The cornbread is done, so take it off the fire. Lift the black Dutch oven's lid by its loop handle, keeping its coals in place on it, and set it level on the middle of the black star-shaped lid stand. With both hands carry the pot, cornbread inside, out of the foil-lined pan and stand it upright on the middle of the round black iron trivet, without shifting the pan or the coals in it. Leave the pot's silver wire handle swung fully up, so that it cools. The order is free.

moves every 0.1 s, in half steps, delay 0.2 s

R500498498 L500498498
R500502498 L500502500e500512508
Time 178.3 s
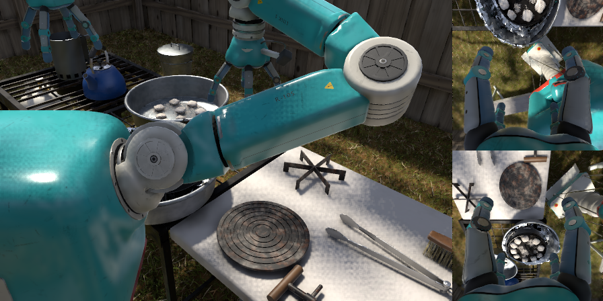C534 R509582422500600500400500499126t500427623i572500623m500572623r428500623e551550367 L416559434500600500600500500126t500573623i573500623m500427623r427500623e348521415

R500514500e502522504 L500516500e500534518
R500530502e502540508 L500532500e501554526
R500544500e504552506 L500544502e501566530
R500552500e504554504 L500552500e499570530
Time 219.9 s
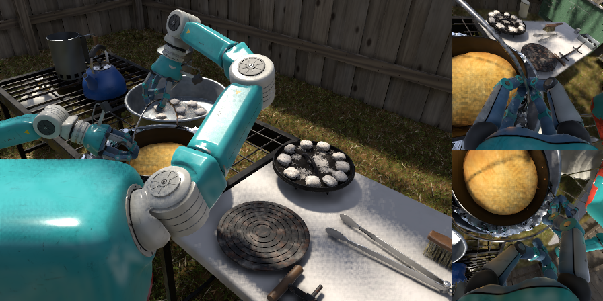C534 R450612477459588476419453465000t500527599i539500623m500522626r460500623e513578432 L439634447591542498537418456003t500508623i507500622m500492623r493500623e321628438

Rt500486509m500508499
Rt500488506
Rt500486509m500508499
Rt500483511m500509499
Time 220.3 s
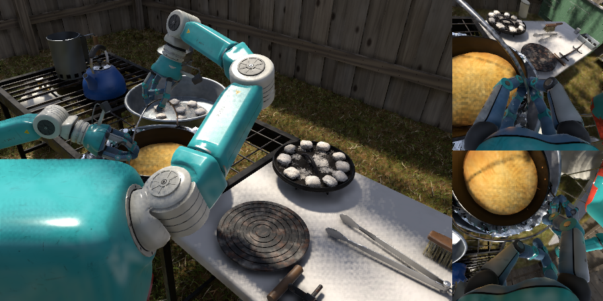C534 R450612477459588476419453465000t500522602i539500623m500523625r460500623e513578432 L439634447591542498537418456003t500508623i507500622m500492623r493500623e321628438

Rt500481511m500509499
Rt500481510m500507499
Rt500486503
Rt500486503
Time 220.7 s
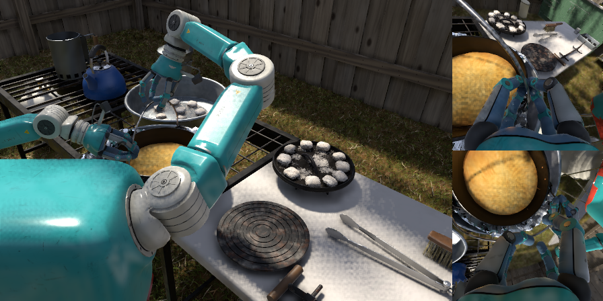C534 R450612477459588476419453465019t500501615i539500623m500534624r460500623e513578432 L439634447591542498537418456003t500508623i507500622m500492623r493500623e321628438

Rt500486502
Rt500486501
Rt500484503
Rt500485504
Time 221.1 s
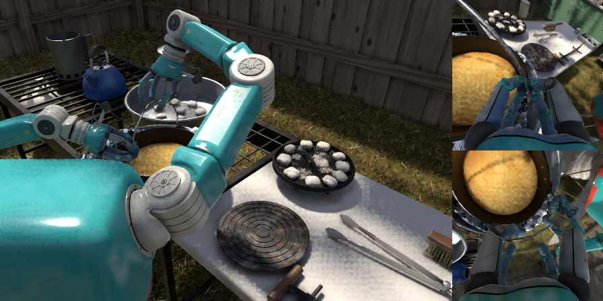C534 R450612477459588476419453465038t500484619i539500623m500536623r460500623e513578432 L439634447591542498537418456003t500508623i507500622m500492623r493500623e321628438

Rt500489504
R496502498500498500500
R492508496500494500500
R486514496500490500500
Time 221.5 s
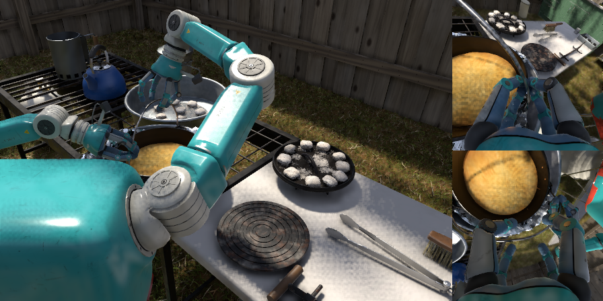C534 R450612477460588476419453465055t500468623i539500623m500536623r460500623e513578432 L439634447591542498537418456003t500508623i507500622m500492623r493500623e321628438

R480518497502486500500
R478522495502484500500
R478522493500486500500
R482518492500490500500
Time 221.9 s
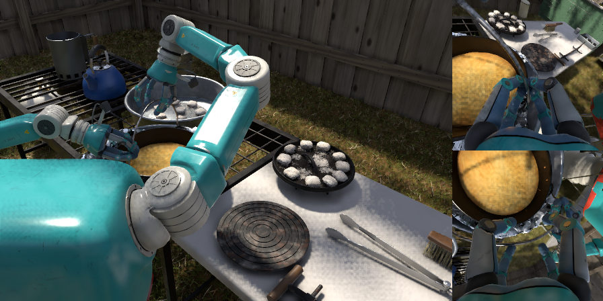C534 R446616477462588474422454458056t500467623i539500623m500536623r460500623e511580434 L439634447591542498537418456003t500508623i507500622m500492623r493500623e321628438

R482514490500494500500
R484510488
R486508488
R488506490
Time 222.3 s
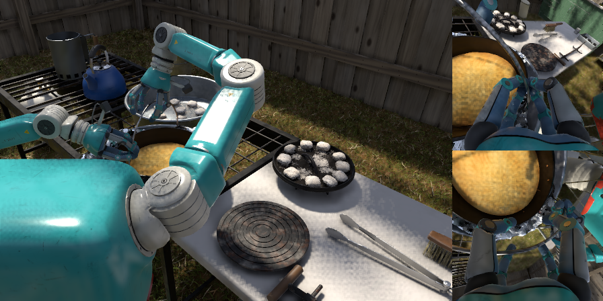C534 R442621475463588471425453453056t500467623i539500623m500536623r460500623e509582436 L439634447591542498537418456003t500508623i507500622m500492623r493500623e321628438

R492502492
R496500496
hold
hold
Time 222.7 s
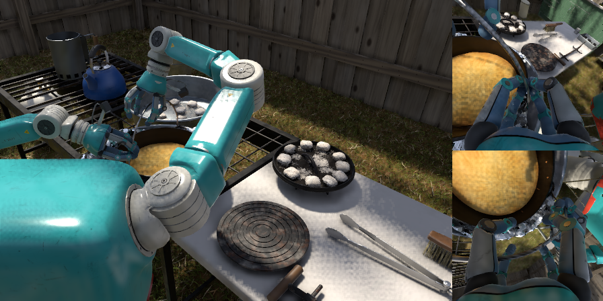C534 R440622473464588471425453453056t500467623i539500623m500536623r460500623e509583436 L439634447591542498537418456003t500508623i507500622m500492623r493500623e321628438

hold
Rt500516501m500488500
Rt500517500 Lr504500498
Rt500525492m500488500
Rt500529484
Rt500527482
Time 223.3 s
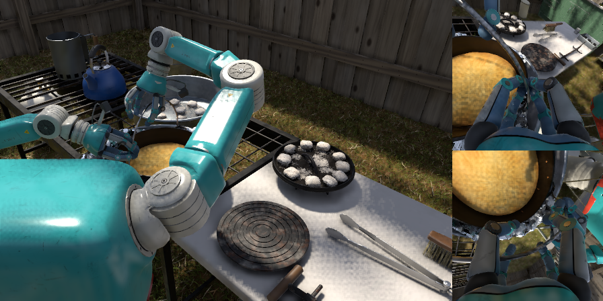C534 R440622473463588471425453453038t500478624i539500623m500530624r460500623e508583436 L439634447591542498537418456003t500508623i507500622m500492623r493500623e321628438

Rt500522484
Rt500518484
hold
Rt500506491
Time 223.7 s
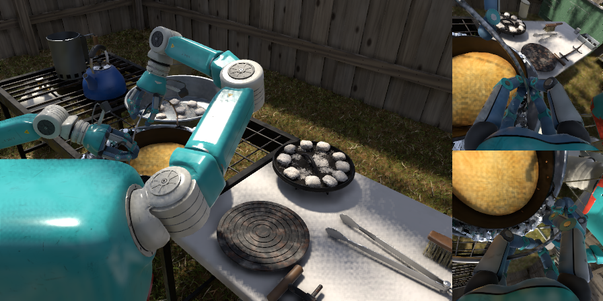C534 R440622473463588471425453453001t500509606i539500623m500523623r460500623e508583436 L439634447591542498537418456003t500508623i507500622m500492623r493500623e321628438

Rt500502495
Rt500500496
Rt500498498
Rt500496500m500492500
Rt500495500m500487497
R500496498t500499496m500482492
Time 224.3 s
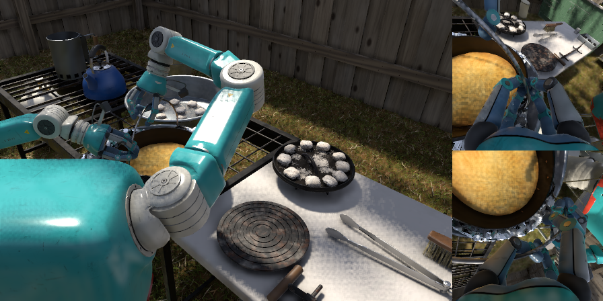C534 R440623473463588471425453453000t500520592i539500623m500523623r460500623e508583436 L439634447591542498537418456003t500508623i507500622m500492623r493500623e321628438

Rt500503497m500483491
Rt500504499m500484490
Rt500504501m500485490
Rt500504498m500486490
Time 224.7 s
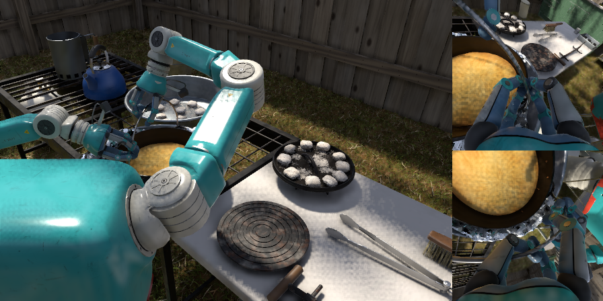C534 R440622473463588471425453453000t500518590i539500623m500507618r460500623e508583436 L439634447591542498537418456003t500508623i507500622m500492623r493500623e321628438

Rt500504495m500486490
Rt500504493
Rt500504493
Rt500505494m500487491
Rt500505497
Rt500505501
R500494498t500504505
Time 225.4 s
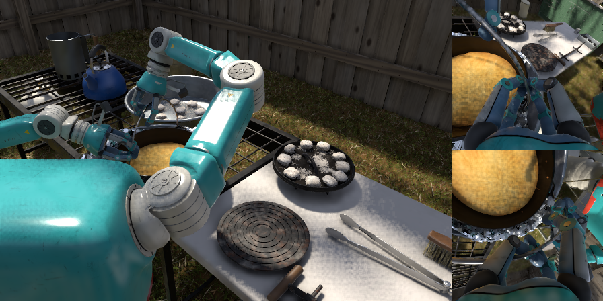C534 R440623473463588471425453453000t500521586i539500623m500501613r460500623e509583436 L439634447591542498537418456003t500508623i507500622m500492623r493500623e321628438

R502492498t500503510
R502488498t500500514m500487491 L500496496498498500500
R504482498t500498516m500487491 L502496494496498500500
R506476496t500494517m500486491 L502496492
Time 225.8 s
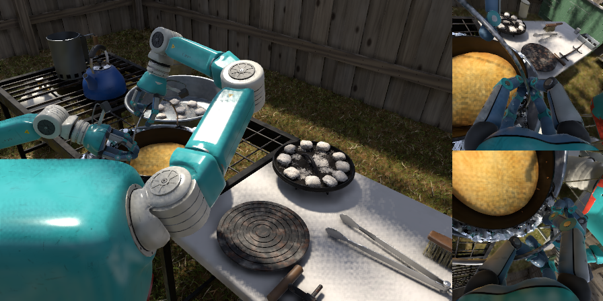C534 R440623473463588470425453453000t500523588i539500623m500506616r460500623e509583436 L440634447591542498537418457003t500508623i507500622m500492623r493500623e321628438

R508470496502502500500t500492516m500486491 L500496492496498500500
R508466498t500491514 L500496492496498500500
R508464498t500493509 L500496492496498500500e498494500
R510464500t500500499 L500498490m500504498
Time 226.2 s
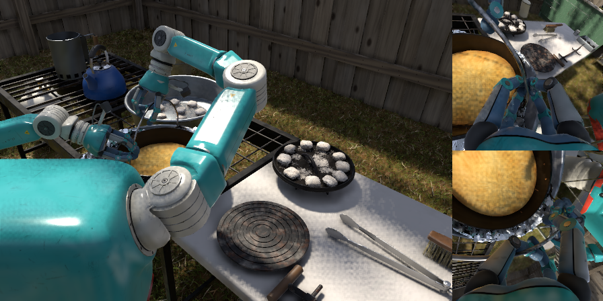C534 R442621473462588470425452454000t500519598i539500623m500509617r460500623e510583435 L440634446591542498538416460003t500508623i507500622m500492623r493500623e321629438

R508464500504502498500t500504494m500485490 L500496490498500500500
R506464500m500486490 L498498490498500500500
Rt500506495m500486490 L498496492
Rm500486490 Li495500498
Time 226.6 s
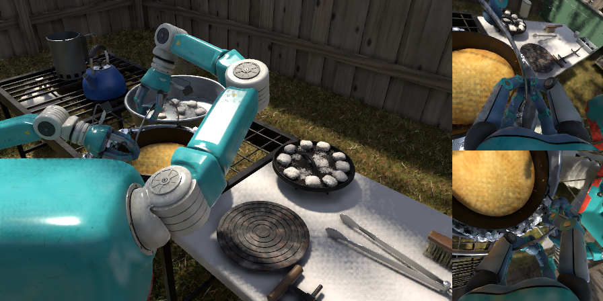C534 R443620473462587469425451455000t500513601i539500623m500505616r460500623e511582434 L440634446591542497538416462003t500508623i508500623m500492623r493500623e321628439

Rm500486490 L498496492500500500500
Lr504500497
R500470500504500496500m500485489
R500468500 L498494492
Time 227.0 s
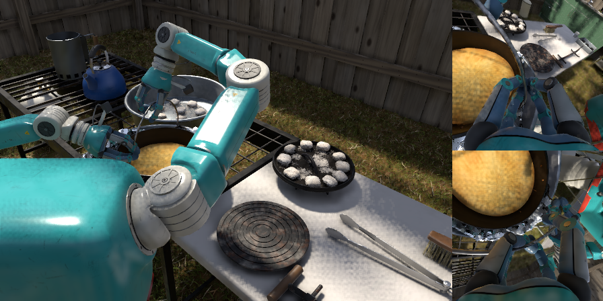C534 R443619473462587470425451455000t500511602i539500623m500504616r460500623e511582434 L440634446591542497538415463003t500508623i508500623m500491623r493500623e321628438

R500462500m500485488 L498492492r504500498
R500456498 L500488492i495500498
R498450498 L500486492
R498448498 L498488492
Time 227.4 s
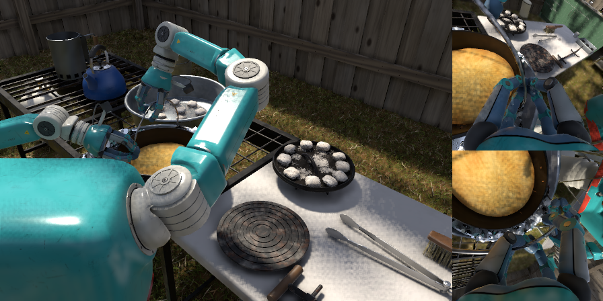C534 R444619473462587469424452456000t500510602i539500623m500504616r460500623e511581434 L440634446591542497538415463003t500508623i508500623m500491623r493500622e321628438

R498450496 L498490494m500505498
hold
Lr505500498
Rm500486489 L498496496
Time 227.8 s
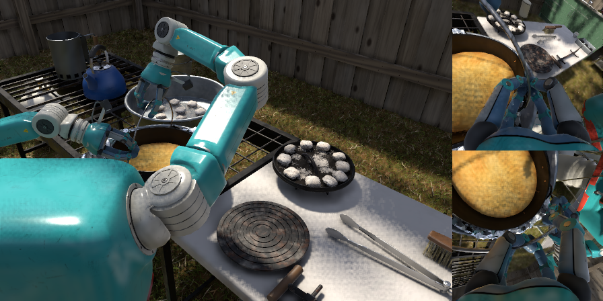C534 R443616473462587469425451456000t500509603i539500623m500503616r460500623e510580434 L440632445591542497538415463003t500508623i507500623m500492623r493500623e321627439

hold
hold
hold
L498494492
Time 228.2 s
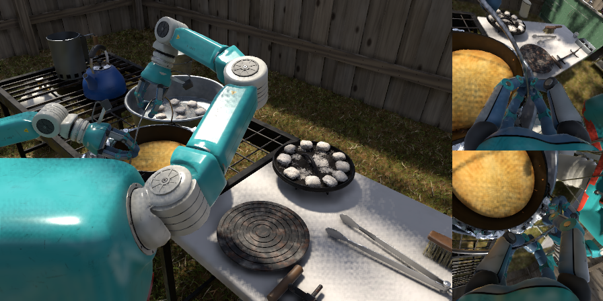C534 R443616473462587469425451456000t500509603i539500623m500503617r460500623e510580434 L440632445591542497538415463002t500508623i507500623m500492623r494500623e321627439

Rm500486489 L498494490
L498494492
hold
hold
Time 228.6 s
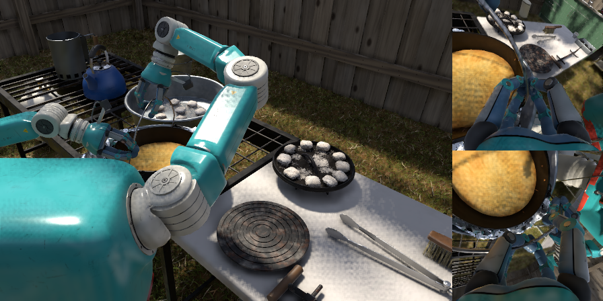C534 R443616473462587469425451456000t500509603i539500623m500504617r460500623e510580434 L440632445591542497538415463003t500508623i507500623m500492623r493500623e321627439

Rm500486489
hold
hold
Lr504500498
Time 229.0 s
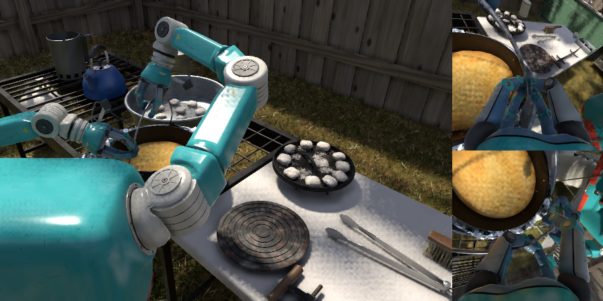C534 R443616473462587469425451456000t500509603i539500623m500504617r460500623e510580434 L440632445591542497538415463003t500508623i507500623m500492623r494500623e321627439

hold
Rm500487489
hold
hold
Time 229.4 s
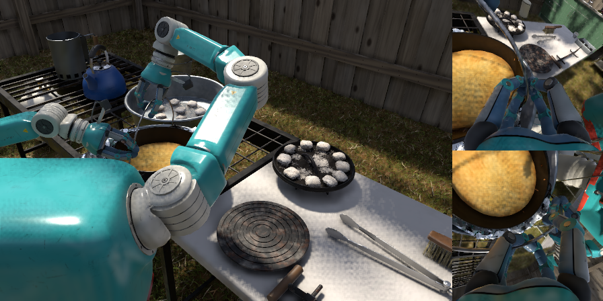C534 R443616473462587469425451456000t500508603i539500623m500503618r460500623e510580434 L440632445591542497538415463002t500508623i507500623m500492623r493500623e321627439

R500460496 L498492494
R500456496 L498490492
R500450496 L498486490
R498444496 L496482490m500504498
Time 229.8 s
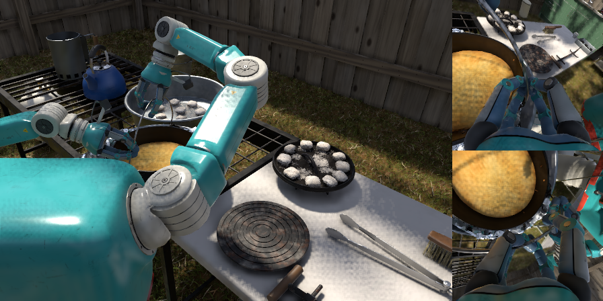C534 R444616473462587469425451456000t500509603i539500623m500504618r460500623e510580434 L440632445591542497538415463002t500508623i507500623m500492623r493500623e321627439

R498434496506500498500 L496472490
R498424494506502498500 L494464488
R498414494506504498500 L492454488
R498408494506506498500 L492446490502500498500
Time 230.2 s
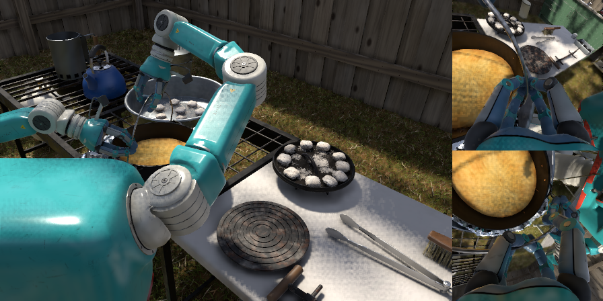C534 R443611473462587469424451456000t500509603i539500623m500504618r460500623e509578434 L439628444591542497538415463003t500508623i507500623m500492623r493500623e321625439

R498402494506506498500 L492440492m500504497
R500398492506508498500 L490438494504502498500
R508404488506512498500 L494440494506502498500
R516412484506514498500 L500446492506502498500t500493497i490500495m500509495r509500495
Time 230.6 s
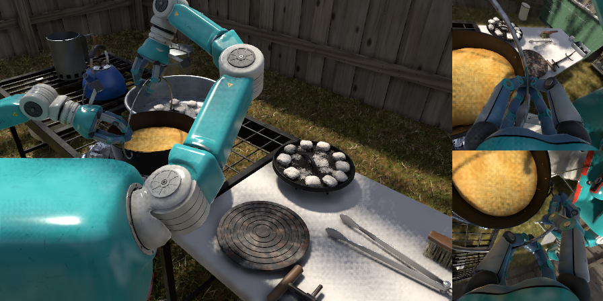C534 R443598473460587472422451460000t500508603i539500623m500504618r460500623e507573433 L438617443591541497537415462003t500508623i507500623m500492623r493500623e320619440

R527424475506518496500 L508454488506502496500t500485491i479500486m500521486r521500485
R537430467506522496500 L514462484508502494500t500484490i478500485m500523485r522500484
R549442459504524498500 L523472477508502494500t500483489i477500483m500523484r523500483
R559450452504528500500e561474442 L531480475508504494500
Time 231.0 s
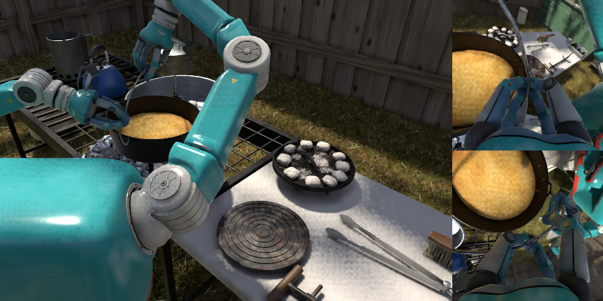C534 R447588471457588478417452471000t500508603i539500623m500504618r460500623e510568429 L438607442592539498535416458000t500507622i506500622m500494622r495500622e321613441

R567458450504532498500e568482432 L537488473510504494500t500483489m500523484
R573460446506532498500 L539490471510504494500t500480487i474500479m500527479r527500479
R573464444506532498500 L539492471510504494500t500477484i470500474m500531474r531500474
R573466446504532498500 L541496471510502494500t500474480i467500469m500534469r534500468
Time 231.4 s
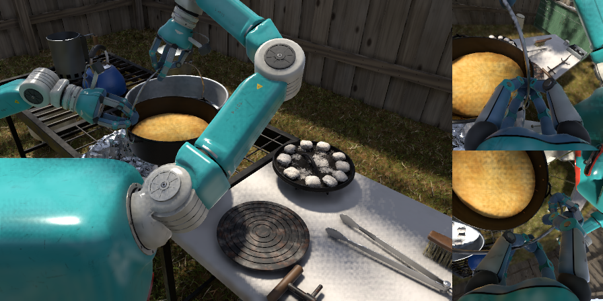C534 R460585462453587488413451490000t500509603i539500623m500504618r460500623e525566417 L446604438594535498530418452000t500506622i505500622m500494622r495500622e327612443

R571466446504532496500 L545496471510502494500t500500501i498500501m500503501r502500501
R571468446504530496500 L547496473510504494500t500502501
R573470446502528496500 L549498475510504494500t500501500r502500500
R573472448502528496500 L549500477510502494500t500485491i480500486m500520486r521500486
